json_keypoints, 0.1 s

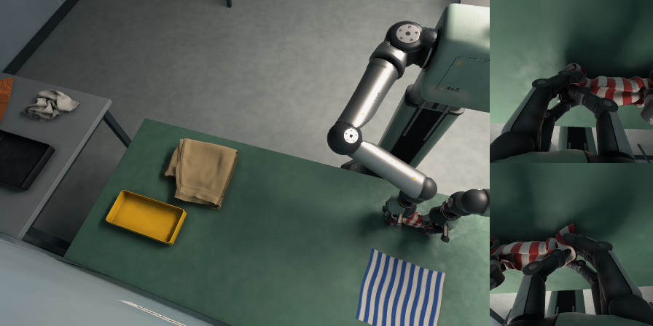R 419 -69 42, 0 0 -100, 0 -100 0, 1, tips 0 -9 144, 23 -4 143, 0 10 147, -23 -5 142. L 416 69 40, -1 0 -100, -1 -100 0, 0, tips 0 5 143, 23 8 141, 0 -12 146, -23 11 140. Base. Camera 951 -360 1280, -41 -24 -88, -34 94 -10
{"right": {"points": [418.7, -69.0, 161.7, 418.9, -58.9, 41.7, 418.9, -80.0, 41.8], "thumb": [0.0, -8.9, 144.2], "index": [23.0, -4.0, 143.0], "middle": [0.0, 9.8, 146.5], "ring": [-23.0, -5.2, 142.3]}, "left": {"points": [416.7, 69.4, 160.0, 416.0, 59.2, 40.0, 416.1, 79.2, 40.0], "thumb": [0.0, 5.0, 142.7], "index": [23.0, 8.1, 140.7], "middle": [0.0, -12.0, 145.9], "ring": [-23.0, 11.2, 140.0]}, "base": [0.0, 0.0, 0.000]}

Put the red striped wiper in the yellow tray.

{"right": {"points": [420.4, -70.5, 178.9, 420.4, -61.4, 58.8, 420.5, -81.4, 58.9], "thumb": [0.0, 16.6, 128.4], "index": [23.0, -10.2, 139.7], "middle": [0.0, -6.9, 139.3], "ring": [-23.0, -10.4, 138.9]}, "left": {"points": [418.9, 70.6, 177.8, 418.0, 60.8, 57.8, 418.1, 80.8, 57.8], "thumb": [0.0, -16.0, 129.1], "index": [23.0, 10.5, 139.4], "middle": [0.0, 4.6, 139.7], "ring": [-23.0, 12.7, 138.9]}, "base": [-0.1, -0.2, 0.000]}
